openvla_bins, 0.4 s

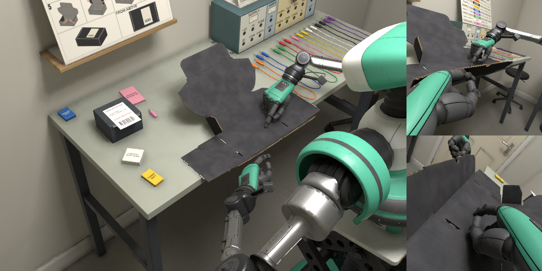R 247 -58 1548, -15 83 54, -70 30 -65, 0, tips 33 77 95, 28 110 121, 5 40 64, -10 37 59, -22 37 55. L 207 124 1338, 71 12 69, 28 85 -44, 0, tips 33 -78 94, 28 -110 121, 5 -40 64, -10 -37 58, -21 -37 55. Base. Camera 1862, 0 -73 -68

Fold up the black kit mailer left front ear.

128 128 128 128 128 128 0 128 128 128 128 128 129 128 128 128 128 128 128 128 128 128 124 138 125 136 127 128 0 128 128 128 128 128 128 128 128 128 128 128 128 128 128 128 128 128 128
